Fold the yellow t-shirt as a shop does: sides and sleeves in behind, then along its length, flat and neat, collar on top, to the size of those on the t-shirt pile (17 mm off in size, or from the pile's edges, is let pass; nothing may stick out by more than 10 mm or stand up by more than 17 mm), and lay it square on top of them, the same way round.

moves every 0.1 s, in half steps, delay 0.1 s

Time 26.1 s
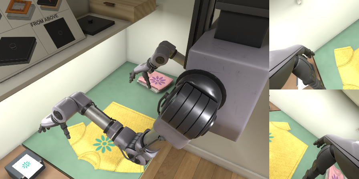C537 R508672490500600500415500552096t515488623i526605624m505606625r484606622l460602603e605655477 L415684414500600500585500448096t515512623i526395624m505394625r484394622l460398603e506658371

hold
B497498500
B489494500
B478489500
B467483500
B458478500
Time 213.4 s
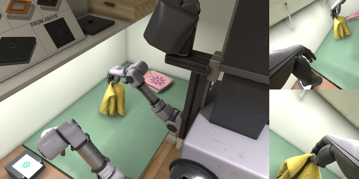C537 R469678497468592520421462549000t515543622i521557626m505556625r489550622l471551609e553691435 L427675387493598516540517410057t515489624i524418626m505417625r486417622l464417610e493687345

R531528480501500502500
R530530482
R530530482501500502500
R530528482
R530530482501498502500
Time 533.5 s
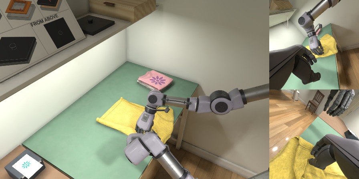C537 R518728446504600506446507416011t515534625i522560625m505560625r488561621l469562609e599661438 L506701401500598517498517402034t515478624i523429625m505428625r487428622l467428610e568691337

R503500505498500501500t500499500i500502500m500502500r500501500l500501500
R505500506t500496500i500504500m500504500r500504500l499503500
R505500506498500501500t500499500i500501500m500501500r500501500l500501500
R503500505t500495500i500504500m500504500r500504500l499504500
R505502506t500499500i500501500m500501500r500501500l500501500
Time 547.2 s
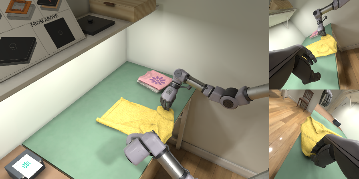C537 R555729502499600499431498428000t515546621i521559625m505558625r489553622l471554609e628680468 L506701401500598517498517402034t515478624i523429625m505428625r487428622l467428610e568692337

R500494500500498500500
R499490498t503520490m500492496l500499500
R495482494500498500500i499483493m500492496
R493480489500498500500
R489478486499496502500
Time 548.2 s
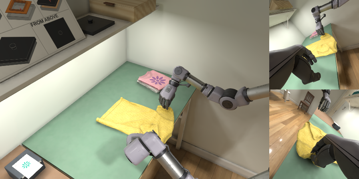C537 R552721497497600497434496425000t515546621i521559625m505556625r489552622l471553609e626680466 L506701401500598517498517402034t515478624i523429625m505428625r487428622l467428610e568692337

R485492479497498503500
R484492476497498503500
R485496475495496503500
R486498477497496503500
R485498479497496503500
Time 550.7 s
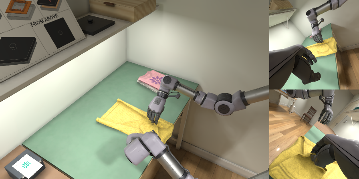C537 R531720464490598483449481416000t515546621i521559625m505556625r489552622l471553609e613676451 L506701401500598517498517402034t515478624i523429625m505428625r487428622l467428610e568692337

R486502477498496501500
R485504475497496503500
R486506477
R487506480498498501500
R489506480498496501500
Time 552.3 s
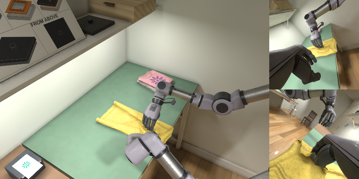C537 R525723453489597479454476415000t515546621i521559625m505556625r489552622l471553609e608671448 L506701401500598517498517402034t515478624i523429625m505428625r487428622l467428610e568692337

R493506489
R493508489502500499500
R497508491
R496508493502500499500
R497508495
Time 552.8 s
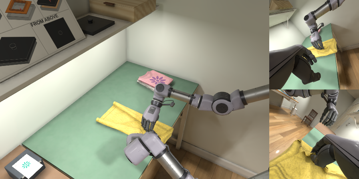C537 R524724451490598481453478414000t515546621i521559625m505556625r489552622l471553609e607670446 L506701401500598517498517402034t515478624i523429625m505428625r487428622l467428610e568692337

R497504497502500501500t503519491
R497502495t502512494i499487495m500495497r500502500l500502500
R498500493t501500500i500494498m500499499r500505500l499505500
R498498493t500487503i500502500m500505500r499507499l499507500
R497498495t500489503i500499500m500503500r500505500
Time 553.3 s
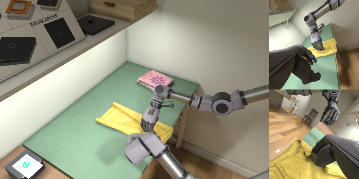C537 R523725449490598482453479414000t515545621i521559625m505556625r489555622l470556609e606669445 L506701401500598517498517402034t515478624i523429625m505428625r487428622l467428610e568692337

R497498497t500485503i500504500m500506500r499507500l499506500
R497496497t500494501i500502500m500502500r500503501l499503500
R499496498t500495500i500505500m500504500r500505500l499505500
R499494498t499500500i500502500m500501500r500502500l500502500
R499488498t500497500i500504500m500504500r500505500l499505500
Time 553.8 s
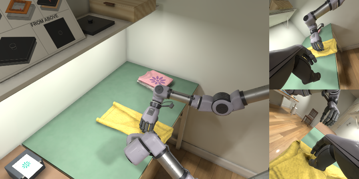C537 R522724448490598482453479414018t515530624i522563625m505563625r488563622l468564609e606669444 L506701401500598517498517402034t515478624i523429625m505428625r487428622l467428610e568692337

R501482498t500499500i500502500m500502500r500502500l500502500
R500476500t500495500i500505500m500505500r500505500l499505500
R500474500t500493500i501507500m500507500r499506500l499506500
R500482500t500494500
hold
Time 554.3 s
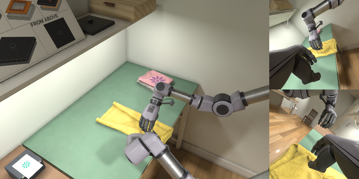C537 R522719448490598482453479414032t515524624i523570625m505570625r487570622l467571609e606670443 L506701401500598517498517402034t515478624i523429625m505428625r487428622l467428610e568692337

Ri500501500
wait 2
R500496500
R501492502500502500500
R503488505500504500500
R504484507500506500500
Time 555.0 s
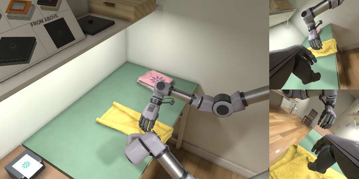C537 R522718448490598482453479414034t515523624i523572625m505572625r487571622l467572609e606670443 L506701401500598517498517402034t515478624i523429625m505428625r487428622l467428610e568692337

R507478512500508500500
R510474515500510500500
R515476521500512500500
R517478526500514500500
R524480532501514498500
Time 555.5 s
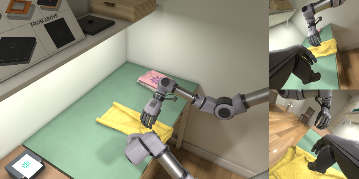C537 R525711453488598483445479419034t515523624i523572625m505572625r487571622l467572609e611676442 L506701401500598517498517402034t515478624i523429625m505428625r487428622l467428610e568692337

R527480537501514498500
R532482541500514500500
R538480547500516500500
R543482550501516498500
R548484556501516498500
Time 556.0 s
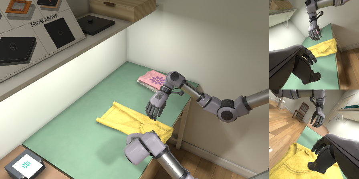C537 R532706462486598485435479427034t515523624i523572625m505572625r487571622l467572609e616681445 L506701401500598517498517402034t515478624i523429625m505428625r487428622l467428610e568692337

R551486559501516498500
R556488565501516498500
R561488570501516498500
R566490574501518498500
R564492571501518498500
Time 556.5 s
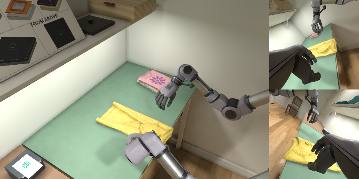C537 R547703479485598488424481438034t515523624i523572625m505572625r487571622l467572609e629687456 L506701401500598517498517402034t515478624i523429625m505428625r487428622l467428610e568692337

R564496567501516498500
R552498555500512500500
R541500545500510500500
R528500533501506498500
R517500520501504498500
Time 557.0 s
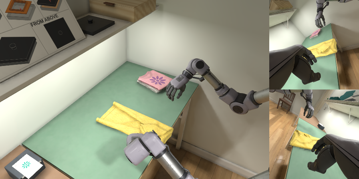C537 R562701496485598491416482448034t515523624i523572625m505572625r487571622l467572609e646690469 L506701401500598518498518402034t515478624i523429625m505428625r487428622l467428610e568692337

R508500509
hold
hold
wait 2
L503500505500502500500
L504500514t500499500m500501500r500501500l500501500
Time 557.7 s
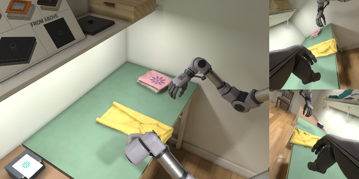C537 R564701498485598491415483450034t515523624i523572625m505572625r487571622l467572609e648689471 L506701401500598517498517402034t515478624i523429625m505428625r487428622l467428610e568692337

L507500525500504500500t500497500i500501500
L511502534500506500500t501492499i500503500r500502500
L515504546498510499500t500499500i500502500m500501500r500501500l500501500
L519504556498512499500t500497500m500501500r500502500l500502500
L519506564498512499500t500502500r500501500l500501500
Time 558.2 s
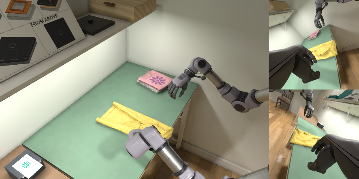C537 R564701498485599491415483450034t515523624i523572625m505572625r487571622l467572609e648689471 L509702409501599517492517402028t515473624i522431625m505430625r487430622l467429610e570691346

L522510567498514501500t500499500r500502500l500502500
L522512565498516501500t500495499i500503500m500501500
R500500500 L522514561498516501500t500499500i500502500m500502500r500502500l500502500
L520516558498514501500t500499500i500501500m500501500r500501500
L519516556496514501500t500495499i500502500m500502500r500501500l500502500
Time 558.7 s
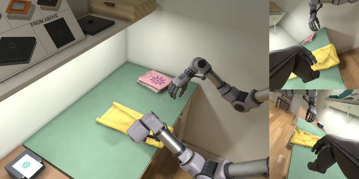C537 R564701498485599491415483450034t515523624i523572625m505572625r487571622l467572609e648689471 L515705426503599514479515403024t515471624i522433625m505431625r487432622l467431610e573688364

L519518554496514501500t500501500i500501500m500502500
L519518554496516501500t500499500m500501500r500501500
L519520547495516503500t500503501
L516520544495514503500r500502500l500501500
L517524542495516503500t500495499i500503500m500501500r500501500
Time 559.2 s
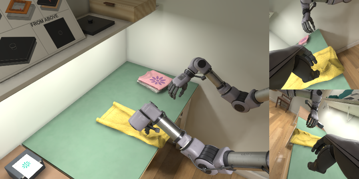C537 R564701498485599491415483450034t515523624i523572625m505572625r487571622l467572609e648689471 L520710440504599510466510407022t515471624i522434625m505433625r487434622l468433610e575682377

L519526541494516505500t500499500i500502500m500502500r500501500l500501500
L517528541492516506500t500498500i500501500m500501500
L516534536490516505500t500494499i500502499m500502500
L510534524490512505500t500502500i500499500m500499500
L505534510492506506500t500499500i500501500m500501500
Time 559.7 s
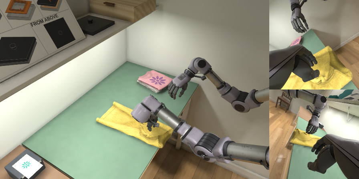C537 R564701498485599491415483450034t515523624i523572625m505572625r487571622l467572609e648689471 L524717451501600502452503413018t515468624i522436625m505434625r488435622l468434610e575674386

L503532503494502505500t500505501i500499501
L502528501495500503500
L500522500
L500516500498500501500
L500512500
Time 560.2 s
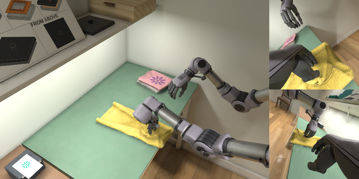C537 R564701498485599491415483450034t515523624i523572625m505572625r487571622l467572609e648689471 L525725452498600496449496414020t515471624i522436625m505435625r488435622l468434610e575673389

L500506500499500502500
hold
L500502500
hold
Lt500502500i500498500m500498500r500498500l500499500
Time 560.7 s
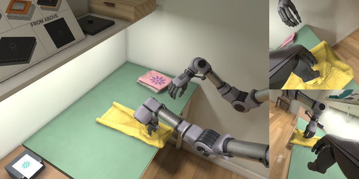C537 R564701498485599491415483450034t515523624i523572625m505572625r487571622l467572609e648689471 L525727452497600496449495414021t515471624i522436625m505435625r488435622l468434610e576673389

L499500498l500498500
L497500495
L495500494501500498500t500504500i500496500m500497500r500497500l499497500
L495500494t500502500i500498500m500498500r500498500l500499500
L495500494502500499500t500505500i500495500m500495500r500496500l499496500
L497500495t500502500i500499500m500498500r500499500l500498500
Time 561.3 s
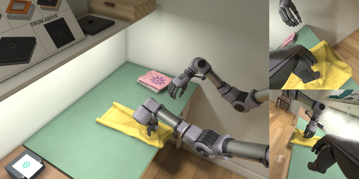C537 R564701498485599491415483450034t515523624i523572625m505572625r487571622l467572609e648689471 L524727451498600496449495414028t515475624i522432625m505432625r487431622l467431610e575673388

L498500493t500505500i500496500m500496500r500496500l499495500
L497500495t500502500i500499500m500499500r500498500l500498500
L497502495t500505500i500495500m500496500r500495500l499496500
L497500495t500501500i500499500m500499500r500498500l500499500
L498500493t500505500i500496500m500496500r500496500l499496500
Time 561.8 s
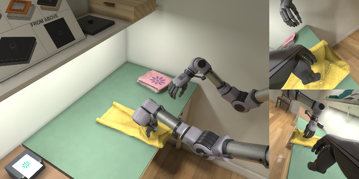C537 R564701498485599491415483450034t515523624i523572625m505572625r487571622l467572609e648689471 L524727450498600497449497414036t515479624i523428626m505428625r487427622l466427610e574673387

L497500495t500502500i500499500m500499500r500499500l500499500
L497502495t500505500i500496500m500495500r500496500l499496500
L497500495502500499500t500501500i500499500m500499500r500499500l500499500
L497500495t500505500i500496500m500496500r500496500l499496500
L497500495t500502500i500499500m500499500r500499500l500499500
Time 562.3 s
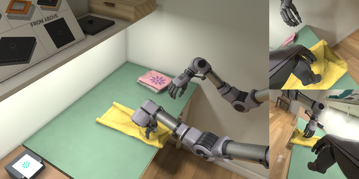C537 R564701498485599491415483450034t515523624i523572625m505572625r487571622l467572609e648689471 L523727448499600498449497414045t515483624i523423626m505423625r487423622l466422610e574674386

L497502495t500505500i500496500m500496500r500496500l499496500
L495500494t500501500i500499500m500499500r500499500l500499500
L496498493503500497500t500504500i500496500m500496500r500496500l499496500
L497494495507500496500t500507500i501494500m500494500r499493500l499496500
L497490495510500495500t500508500i501492500m500492500r499492500l499495500
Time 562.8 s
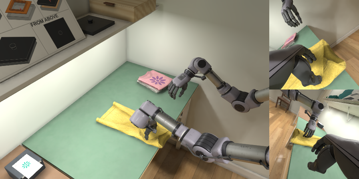C537 R564701498485599491415483450034t515523624i523572625m505572625r487571622l467572609e648689471 L522727447500600499449499414052t515487624i523420626m505420625r486420622l465419610e573675385

L498486493512500493500t500501500i500499500m500500501r500499500l500500499
L496480493512500493500t500501500i500499500m500499500r500499500l500499500
L494474492511500493500t500498500i500501500m500502500r500501500
L496464493511500493500i500501500r500501500l500499500
L495462494508500494500
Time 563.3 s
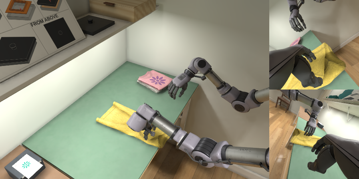C537 R564701498485598491415483450034t515523624i523572625m505572625r487571622l467572609e648689471 L521721445506599510449512415062t515492624i524415626m505415625r486414622l464414610e571677380

L499476498505500497500
hold
hold
L500500500
hold
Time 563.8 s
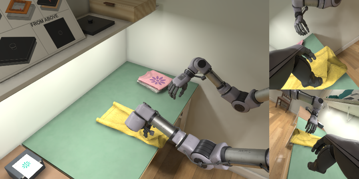C537 R564701498485599491415483450034t515523624i523572625m505572625r487571622l467572609e648689471 L521717445508599513450515415061t515491624i524416626m505415625r486415622l464415610e571677379

hold
R497500497 L499498498m500501500l500501500
R493502496 L497498497500498500500t500498500i500501500m500502500r500502500
R486502490500498500500 L493496494500494500500t500496500m500501500l500502500
R480504484500496500500 L492492491500494500500t500491500i500504500m500502500r500503500l501503500
R473506479500494500500 L491488489500492500500t500498500i500502500m500503500l500502500
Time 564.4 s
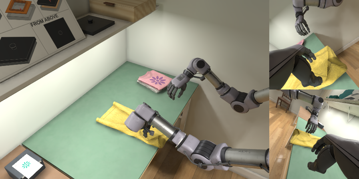C537 R562702497485598491416483449034t515523624i523572625m505572625r487571622l467572609e646689470 L520716444507599514452515414057t515489624i524416626m505417625r486417622l464417610e571678378

R466506475501494498500 L487486488500490500500t500496500i500502500m500502500r500504500l501503500
R462506472502494499500 L486486485498488499500t501490499i500506499m500504499
R461506470502494499500 L486484485498488499500t500498500i500503500m500502500
R461506470501492498500 L486486483500488500500i500501500m500501500r500503500l501503500
R461506470501492498500 L486486483500488500500t500497500i500503500m500503500r500504500l501504500
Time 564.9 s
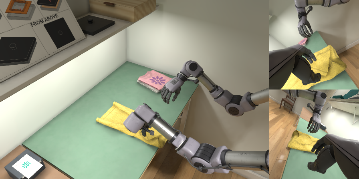C537 R553704489487599491419484444034t515523624i523572625m505572625r487571622l467572609e636688463 L516712440506599514461515409044t515480624i523422625m505421625r486421622l465420610e570680376

R461506470502494501500 L484484485499488502500t500500501i500502500m500501500r500501500l500499500
R461508470502494501500 L484484485499488502500t500498500i500505500m500504500r500503500l500501500
R464506473501494498500 L486486485498488499500m500504500r500503500l501503500
R466506475501494498500 L487486488498490499500t500498500i500504500m500505500r500505500l501503500
R471504479500494500500 L489488488500492500500t500499500i500501500m500499500l501504500
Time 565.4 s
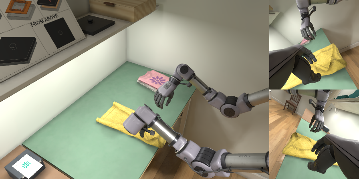C537 R543705482489599491422486439034t515523624i523572625m505572625r487571622l467572609e625685456 L512708436504599513471514405039t515480624i523426625m505425625r487426622l466424610e570681373

R477504481502496501500 L490490491500492500500t500494499i500503499m500501500l501503500
R485502487502498501500 L495496494t499500500i500501500m500501500l500500499
R490502493500498500500 L497496497500496500500t500499500i500501500m500501500l500501500
Lt500494499i500504500m500502500
Lt500501500i500500501m500502500
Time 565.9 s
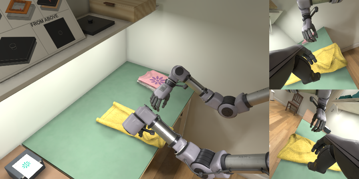C537 R538706478489599491424486436034t515523624i523572625m505572625r487571622l467572609e620682453 L510706434503599513477514404035t515477624i523429625m505427625r487428622l466427609e569682371

Lt500497500i500501500m500501500l500501500
Lt500504501i500498500m500501500
B501500500
B507500500
Lt500501500 B518500500
B530500501
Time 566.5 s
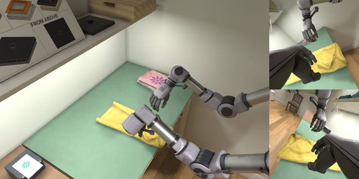C537 R537707479489599491424486436034t515523624i523572625m505572625r487571622l467572609e620682454 L509707435503599513477514404034t515478625i523429625m505428625r487428622l467428610e568682371

B542501502
B551501502
B559501501
B563500501
B565500502
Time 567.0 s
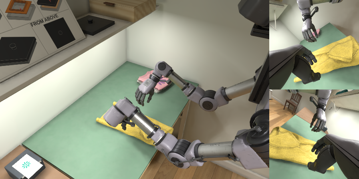C537 R511706494489599491425486436034t515523624i523572625m505572625r487571622l467572609e593682469 L484706450503599514477514404034t515478624i523429625m505428625r487428622l467428610e543682387

B564501502
B560501502
B551501501
B543500501
B532500501
